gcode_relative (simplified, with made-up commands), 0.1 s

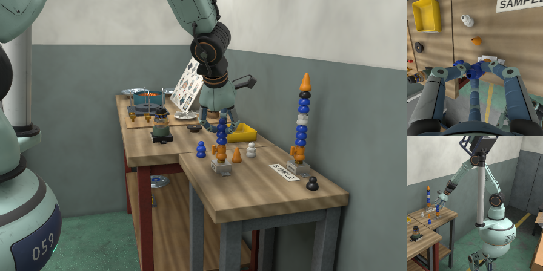R 352 394 928, 10 50 -86, -14 -85 -50, 23, tips 0 -18 146, 18 11 146, -18 10 146. Base. Camera 383 -503 1162, -9 96 -28, 100 9 1

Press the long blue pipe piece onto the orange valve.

G91 G1 X0.0 Y0.0 Z0.0 A0.0 B0.0 C0.0 S8.2
